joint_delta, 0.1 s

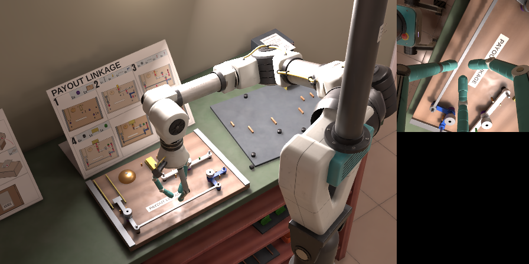R joints 66 21 -79 99 -112 95 -87, 425 41 93, 0 0 -100, 95 -31 0, 19, tips 0 -16 200, 14 8 200, -13 8 199. Torso joints 470. Base. Camera -371 800 1395, 49 -53 -70, -76 -65 -4

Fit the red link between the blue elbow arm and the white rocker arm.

R500501500501500500500502t500498500i502501501m498501501 B500500500
